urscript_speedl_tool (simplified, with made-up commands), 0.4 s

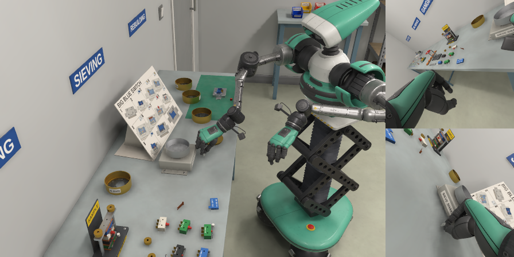R 22 930 1264, -30 95 13, -87 -21 -44, 0, tips 15 39 124, 17 51 126, 6 44 73, -10 40 65, -21 39 59. L 290 829 1065, -6 99 -13, 80 12 59, 6, tips 15 -32 124, 15 -62 125, 6 -44 74, -10 -40 66, -21 -39 60. Base. Camera 953, -1 54 84, 100 2 0

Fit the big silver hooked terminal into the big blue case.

right: speedl(in_tool([-0.014, 0.012, -0.052, 0.00, 0.00, 0.00]), a=5)
right: rq_move(255)
right: set_thumb([0.000, 0.005, -0.002])
right: set_index([0.000, -0.005, -0.002])
right: set_middle([0.000, 0.000, -0.009])
right: set_ring([0.000, 0.000, -0.007])
right: set_little([0.002, 0.001, -0.007])
left: speedl(in_tool([0.000, 0.000, 0.000, 0.00, 0.00, 0.00]), a=5)
left: rq_move(239)
left: set_thumb([0.000, 0.000, 0.000])
left: set_index([0.000, 0.000, 0.000])
left: set_middle([0.000, 0.000, 0.000])
left: set_ring([0.000, 0.000, 0.000])
left: set_little([0.000, 0.000, 0.000])
set_base([0.000, 0.000, 0.000])
